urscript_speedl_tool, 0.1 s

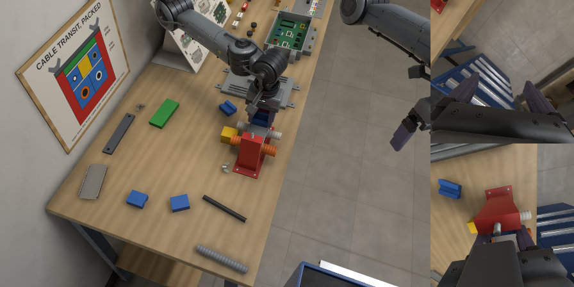R 138 783 647, 0 100 0, 94 0 -34, 50. L 459 617 453, 0 100 0, 96 0 27, 94. Base. Camera 894, 0 81 58, 100 0 0

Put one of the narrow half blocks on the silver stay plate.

speedl(in_tool([0.000, 0.000, 0.000, 0.00, 0.00, 0.00]), a=5) # right
rq_move(93) # right
speedl(in_tool([0.065, -0.087, 0.089, -0.01, -0.28, 0.00]), a=5) # left
rq_move(65) # left
set_base([0.000, 0.000, 0.00])
